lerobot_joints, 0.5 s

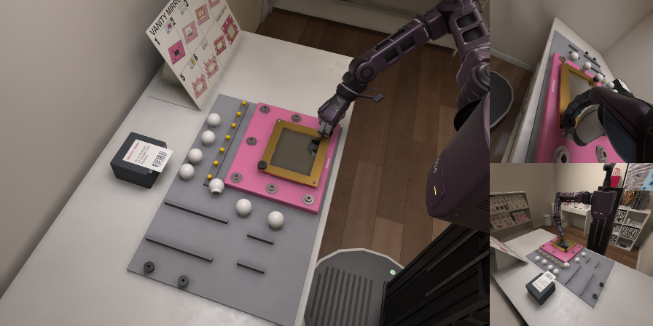R joints 85 86 -124 118 101 -26 -47, 334 -268 63, 0 0 -100, 49 87 0, 17, tips 9 26 103, 20 54 105, 6 56 105, -8 35 48, -18 34 43. Torso joints 702. Base. Camera 380 520 943, 14 -56 -82, -95 -31 4
{"j1.pos": 85.1, "j2.pos": 85.7, "j3.pos": -123.6, "j4.pos": 117.9, "j5.pos": 100.9, "j6.pos": -25.6, "j7.pos": -47.4, "grip.pos": 21, "thumb_x.pos": 8.6, "thumb_y.pos": 25.6, "thumb_z.pos": 103.4, "index_x.pos": 20.3, "index_y.pos": 54.4, "index_z.pos": 104.8, "middle_x.pos": 5.6, "middle_y.pos": 55.9, "middle_z.pos": 104.6, "ring_x.pos": -8.0, "ring_y.pos": 34.6, "ring_z.pos": 47.9, "little_x.pos": -18.0, "little_y.pos": 34.5, "little_z.pos": 42.8, "t1.pos": 702.3, "forward.pos": 0.0, "left.pos": 0.0, "turn_left.pos": 0.0}

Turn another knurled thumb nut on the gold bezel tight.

{"j1.pos": 79.7, "j2.pos": 88.3, "j3.pos": -122.5, "j4.pos": 128.5, "j5.pos": 33.8, "j6.pos": -24.8, "j7.pos": 38.1, "grip.pos": 2, "thumb_x.pos": 20.1, "thumb_y.pos": 57.6, "thumb_z.pos": 86.9, "index_x.pos": 18.1, "index_y.pos": 38.8, "index_z.pos": 98.7, "middle_x.pos": 4.3, "middle_y.pos": 40.4, "middle_z.pos": 97.1, "ring_x.pos": -9.0, "ring_y.pos": 35.7, "ring_z.pos": 46.9, "little_x.pos": -17.9, "little_y.pos": 35.1, "little_z.pos": 42.7, "t1.pos": 702.3, "forward.pos": 0.0, "left.pos": 0.0, "turn_left.pos": 0.0}
